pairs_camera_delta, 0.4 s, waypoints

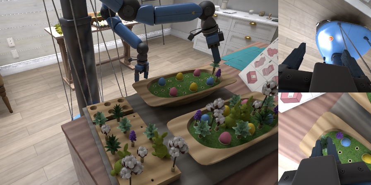R 364 -162 878, 39 81 44, -24 55 -80, 16. L 16 -87 1290, -2 82 57, -59 45 -68, 94. Base. Camera 1339, 2 -82 -57

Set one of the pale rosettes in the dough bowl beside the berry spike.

R: position x=-1 y=+19 z=+12 grip=-2 | L: position x=+0 y=+0 z=+0 | base forward=+0 left=+0 turn_left=+0.0
